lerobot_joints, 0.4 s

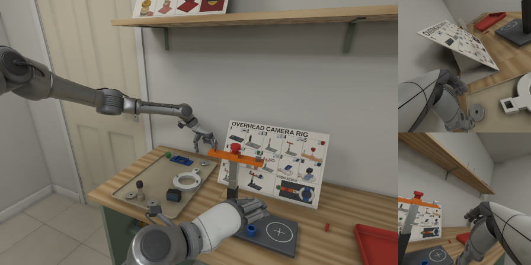R joints 32 17 -50 84 -28 -21 87, 709 78 224, 46 59 -66, 75 14 64, 104, tips 9 -10 133, 25 112 135, 6 113 135, -11 113 131. L joints 21 60 -17 58 81 -46 -28, 610 696 88, 1 -1 -100, -99 11 -1, 60, tips 12 -13 134, 26 -89 136, 7 -89 136, -11 -43 71. Torso joints 860. Base. Camera 640 -343 624, -5 92 -38, 100 5 -1
{"right_j1.pos": 32.1, "right_j2.pos": 17.2, "right_j3.pos": -49.6, "right_j4.pos": 84.3, "right_j5.pos": -28.2, "right_j6.pos": -20.9, "right_j7.pos": 87.3, "right_grip.pos": 100, "right_thumb_x.pos": 8.8, "right_thumb_y.pos": -10.0, "right_thumb_z.pos": 133.1, "right_index_x.pos": 24.8, "right_index_y.pos": 112.3, "right_index_z.pos": 134.9, "right_middle_x.pos": 6.5, "right_middle_y.pos": 112.8, "right_middle_z.pos": 135.3, "right_ring_x.pos": -11.4, "right_ring_y.pos": 113.2, "right_ring_z.pos": 131.3, "left_j1.pos": 21.0, "left_j2.pos": 60.0, "left_j3.pos": -16.5, "left_j4.pos": 58.2, "left_j5.pos": 81.0, "left_j6.pos": -46.3, "left_j7.pos": -28.0, "left_grip.pos": 58, "left_thumb_x.pos": 12.3, "left_thumb_y.pos": -12.7, "left_thumb_z.pos": 134.3, "left_index_x.pos": 25.9, "left_index_y.pos": -88.9, "left_index_z.pos": 135.8, "left_middle_x.pos": 7.0, "left_middle_y.pos": -89.1, "left_middle_z.pos": 135.6, "left_ring_x.pos": -10.8, "left_ring_y.pos": -43.0, "left_ring_z.pos": 71.2, "t1.pos": 860.4, "forward.pos": 0.0, "left.pos": 0.0, "turn_left.pos": 0.0}

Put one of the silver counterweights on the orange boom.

{"right_j1.pos": 32.1, "right_j2.pos": 17.2, "right_j3.pos": -49.6, "right_j4.pos": 84.3, "right_j5.pos": -28.2, "right_j6.pos": -20.9, "right_j7.pos": 87.3, "right_grip.pos": 100, "right_thumb_x.pos": 8.8, "right_thumb_y.pos": -9.9, "right_thumb_z.pos": 133.1, "right_index_x.pos": 24.9, "right_index_y.pos": 112.2, "right_index_z.pos": 134.9, "right_middle_x.pos": 6.5, "right_middle_y.pos": 112.7, "right_middle_z.pos": 135.4, "right_ring_x.pos": -11.4, "right_ring_y.pos": 113.0, "right_ring_z.pos": 131.4, "left_j1.pos": 21.7, "left_j2.pos": 58.7, "left_j3.pos": -17.2, "left_j4.pos": 55.9, "left_j5.pos": 80.1, "left_j6.pos": -45.3, "left_j7.pos": -28.4, "left_grip.pos": 58, "left_thumb_x.pos": 12.8, "left_thumb_y.pos": -12.4, "left_thumb_z.pos": 134.4, "left_index_x.pos": 25.8, "left_index_y.pos": -89.1, "left_index_z.pos": 135.8, "left_middle_x.pos": 7.0, "left_middle_y.pos": -89.3, "left_middle_z.pos": 135.6, "left_ring_x.pos": -10.8, "left_ring_y.pos": -43.0, "left_ring_z.pos": 71.3, "t1.pos": 860.4, "forward.pos": 0.0, "left.pos": 0.0, "turn_left.pos": 0.0}
